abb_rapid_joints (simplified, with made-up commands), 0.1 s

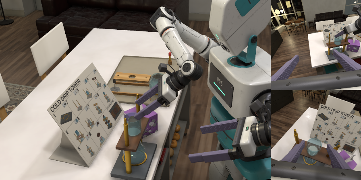R joints 128 6 -102 113 -99 96 118, 459 -31 266, 71 -25 -66, -29 -96 5, 83. L joints 13 52 55 135 -76 99 4, 355 319 349, 74 -52 -42, -58 -82 0, 128. Torso joints 392. Base. Camera 707 1114 1055, -17 -84 -52, -97 23 -4
T_ROB_R: MoveAbsJ [128.3,5.9,-101.7,113.2,-98.5,95.6,118.4], v10, fine, tool0;
T_ROB_R: g_MoveTo 82.5;
T_ROB_L: MoveAbsJ [13.3,52.3,55.4,135.1,-75.6,99.2,3.7], v10, fine, tool0;
T_ROB_L: g_MoveTo 128.0;
Set_torso [392.1];
Set_base [0.0,0.0,0.0];

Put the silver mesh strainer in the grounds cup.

T_ROB_R: MoveAbsJ [128.7,11.3,-100.0,104.6,-93.9,94.9,99.4], v400, fine, tool0;
T_ROB_R: g_MoveTo 42.5;
